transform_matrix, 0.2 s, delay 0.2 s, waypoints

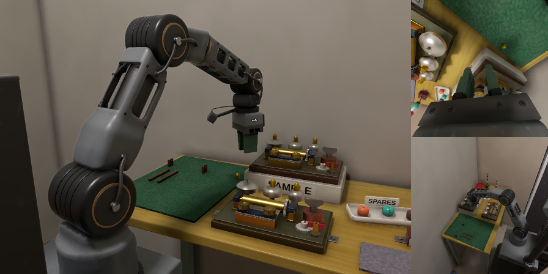R 546 -105 992, 1 -5 -100, 70 72 -3, 25. Base. Camera -324 -426 1261, 86 45 -25, 46 -89 -1
matrix: -0.718 0.696 0.008 0.546 0.695 0.718 -0.049 -0.105 -0.040 -0.030 -0.999 0.992; gripper: 0.025
base: 0.000 0.000 0.000

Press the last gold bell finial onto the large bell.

matrix: -0.447 0.894 0.023 0.594 0.891 0.448 -0.078 -0.056 -0.080 -0.014 -0.997 0.951
base: 0.000 0.000 0.001
